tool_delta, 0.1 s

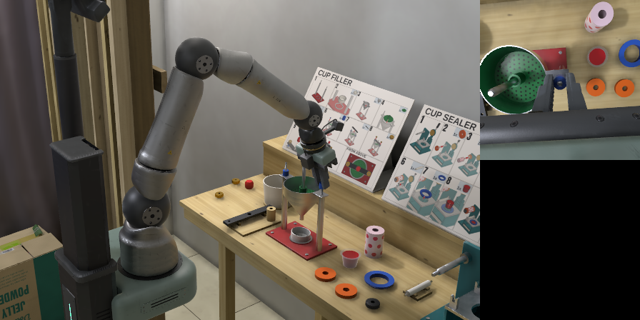R 230 849 1740, 24 96 18, 60 0 -80, 16. Camera 1075, 0 41 91, 100 0 0

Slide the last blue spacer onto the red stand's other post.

R495500515500500500484
